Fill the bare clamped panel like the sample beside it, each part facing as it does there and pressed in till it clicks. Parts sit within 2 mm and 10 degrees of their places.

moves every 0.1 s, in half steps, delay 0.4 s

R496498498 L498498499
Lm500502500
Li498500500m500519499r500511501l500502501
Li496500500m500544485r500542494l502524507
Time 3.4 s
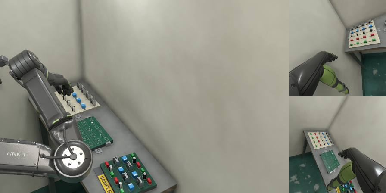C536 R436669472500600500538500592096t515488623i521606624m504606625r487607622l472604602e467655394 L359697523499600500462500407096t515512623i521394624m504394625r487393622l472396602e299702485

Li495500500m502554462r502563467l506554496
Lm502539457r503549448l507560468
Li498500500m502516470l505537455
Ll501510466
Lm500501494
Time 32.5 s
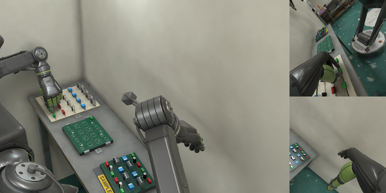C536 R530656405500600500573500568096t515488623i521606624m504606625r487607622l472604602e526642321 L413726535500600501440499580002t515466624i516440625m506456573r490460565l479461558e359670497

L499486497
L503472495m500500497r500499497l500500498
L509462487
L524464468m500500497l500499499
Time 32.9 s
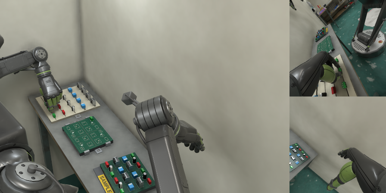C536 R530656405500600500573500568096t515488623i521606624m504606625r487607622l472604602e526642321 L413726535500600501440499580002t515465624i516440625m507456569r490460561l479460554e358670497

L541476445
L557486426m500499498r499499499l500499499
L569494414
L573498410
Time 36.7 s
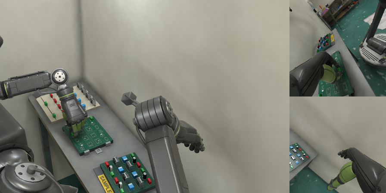C536 R530656404500600500573500568096t515488623i521606624m504606625r487607622l472604602e526642321 L445725497502600500439501579001t516464624i516441625m507455564r490457557l478458551e364682490

L498520499
L498508499
L498498499
L498492499
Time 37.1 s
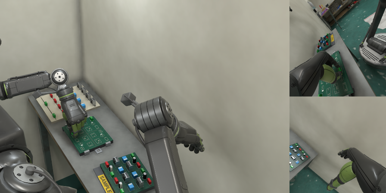C536 R530656404500600500573500568096t515488623i521606624m504606625r487607622l472604602e526642321 L445725497502600500439501579001t516464623i516441625m507455563r490457556l478458551e364682490

L498492499
hold
hold
Lt502480492i503520492
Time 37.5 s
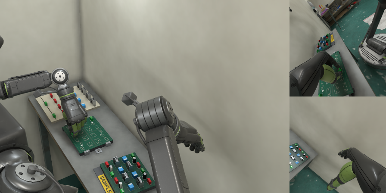C536 R530656405500600500573500568096t515488623i521606624m504606625r487607622l472604602e526642321 L445725497501600500439501579001t515464624i516441625m507455563r490457556l478458551e364682490

Lt501500500i500501500
Lt500502500i500498500
Lt500503500i500497500
hold
L498498499
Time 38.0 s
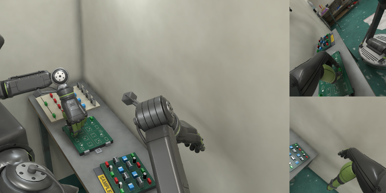C536 R530656405500600500573500568096t515488623i521606624m504606625r487607622l472604602e526642321 L445725497501600500439501579002t515465624i516441625m507455563r490457556l478458551e364682491

L498496499t500502500i500501500m500500502r500501502l500501501
L498490499t500502500i499500500m500501505r500502504l501502503
L496480503i500499500m500501504r500501503l501502506
L492468507i500499500m500501507r500501506
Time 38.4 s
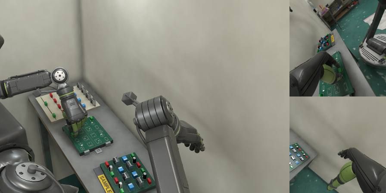C536 R530656405500600500573500568096t515488623i521606624m504606625r487607622l472604602e526642321 L445724497501600500439501579007t515468624i516437625m507455563r490457556l478458551e364681491

L477466522t500501501m500500505l500500503
L459474542r500501505l500500502
L442486562t500502500i499498500m499500502r500500502l500500502
L430496576502502501500m499500502r500500502
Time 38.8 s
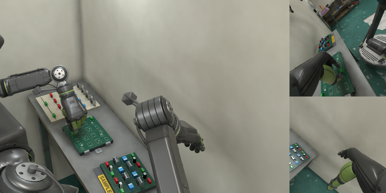C536 R530656405500600500573500568096t515488623i521606624m504606625r487607622l472604602e526642321 L444721498501600500439500579008t515470624i515437625m507457567r490459560l479460556e364681491

L425502580i500499500m500500502
L429504578m500500502
L445510561
L464518542
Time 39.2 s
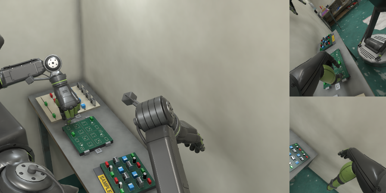C536 R530656405500600500573500568096t515488623i521606624m504606625r487607622l472604602e526642321 L435717508501600500439500579010t515471624i515435625m506457572r490460565l478460559e359676493

L480520521501502503500
L492512507
L498504499
hold
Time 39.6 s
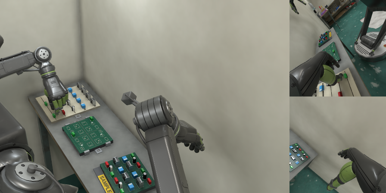C536 R530656405500600500573500568096t515488623i521606624m504606625r487607622l472604602e526642321 L421719523501600500439500579011t515472624i515435625m506457574r490460566l478460559e355671495

hold
hold
L499508497500502500500
L499516497501504498500
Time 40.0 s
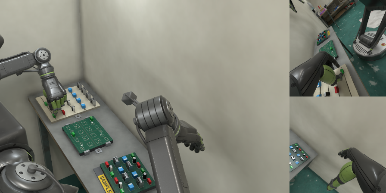C536 R530656405500600500573500568096t515488623i521606624m504606625r487607622l472604602e526642321 L419721525500600501440499580011t515472624i515435625m506457574r490460566l478460559e355671495

L499516497
L498512499
L498506499
L498502499t500496500i500505500
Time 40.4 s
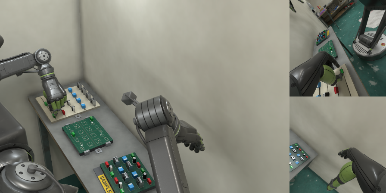C536 R530656405500600500573500568096t515488623i521606624m504606625r487607622l472604602e526642321 L419723525500600501441499581011t515472624i515435625m506457574r490460566l478460559e356672495

L499500497500498500500
L499500497500496500500t500496500i500505500
Lt500497500i500505500
Lt500497500i501505500
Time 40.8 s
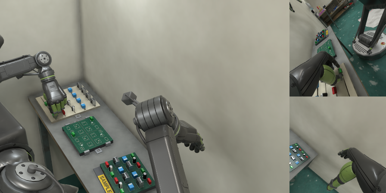C536 R530656405500600500573500568096t515488623i521606624m504606625r487607622l472604602e526642321 L419725525500600501441499581011t515472624i515435625m506457574r490460566l478460559e356673495

L500500500i501504498
Lt501491497i501509496m500500498r500500498l501500499
Lt502484495i502514494m500500497r500500497l501500497
Lt502483494i502515495m500500497
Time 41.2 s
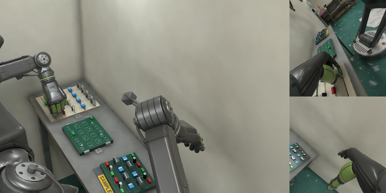C536 R530656405500600500573500568096t515488623i521606624m504606625r487607622l472604602e526642321 L419726525500600501440499580005t515468624i516440626m506457574r490460566l478460559e356673495

Li503515495m500500497r500500497l500500498
Lm500500497r500500497l500500498
Li503516494m500500497l500500498
L499494497m500500497r500500497l501499498
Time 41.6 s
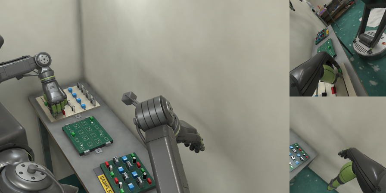C536 R530656405500600500573500568096t515488623i521606624m504606625r487607622l472604602e526642321 L419726525500600501440499580003t515467624i516442625m506457572r490460564l479460557e356673495

L499486497
L501472494t503485495m500500497r500499497l500499498
L507462488
L520466472m500500497l500500498e495490504
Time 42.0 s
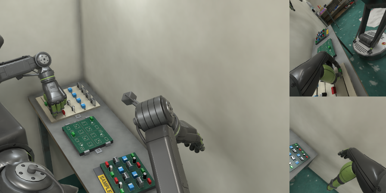C536 R530656405500600500573500568096t515488623i521606624m504606625r487607622l472604602e526642321 L419726525500600501440499580002t515466624i517442625m506456568r490460561l479460555e356673495

L537476452m500499498r499499499l500499498
L552486433
L564494419
L569498412m500499499r500499499
